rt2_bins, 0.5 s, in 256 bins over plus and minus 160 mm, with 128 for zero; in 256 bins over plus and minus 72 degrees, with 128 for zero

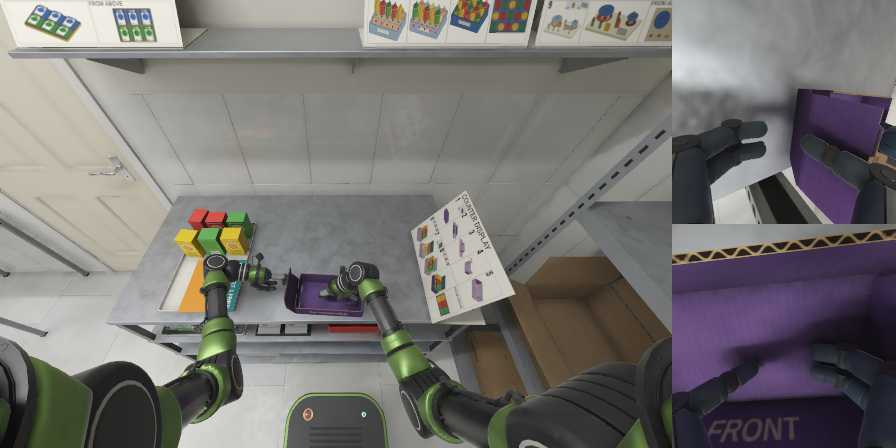R 474 -11 844, 1 2 -100, -5 -100 -2, 49, tips 0 -33 130, 12 33 131, -12 33 131. L 512 205 903, 10 -53 -84, -4 -85 53, 32, tips 0 25 130, 12 -24 130, -12 -24 130. Base. Head 0 50. Camera 106 1 1749, 64 0 -77, 0 -100 0

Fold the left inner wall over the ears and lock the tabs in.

0 128 128 128 128 128 128 144 128 128 128 128 128 128 128 127 127 126 86 120 124 128 128 189 128 128 128 128 128 128 128 128 128 128 128 128 128 128
